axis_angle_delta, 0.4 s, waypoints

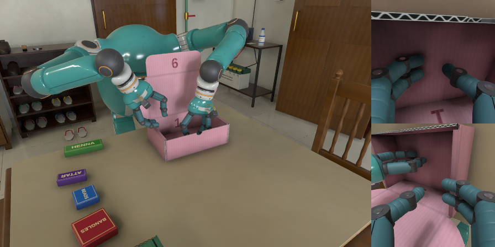R 562 -96 130, -9 56 -82, 3 -83 -56, 24, tips 0 -21 146, 12 20 146, -12 20 147. L 573 22 36, -3 -25 -97, 2 -97 25, 25, tips 0 21 145, 12 -21 146, -12 -21 147. Base. Camera 1234 -332 475, -80 39 -46, 44 90 0

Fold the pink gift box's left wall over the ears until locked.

right position: -0.2 4.0 -1.0; rotation: 1.00 0.01 -0.02 18.5; gripper: 2.5; thumb: 0.0 -0.1 0.0; index: 0.0 0.0 0.0; middle: 0.0 0.0 0.0
left position: -0.1 0.2 -1.1; rotation: -0.29 0.95 -0.13 1.1; gripper: 3.5; thumb: 0.0 0.0 0.0; index: 0.0 -2.0 0.5; middle: 0.0 0.0 0.0
base: 0.0 0.0 0.0
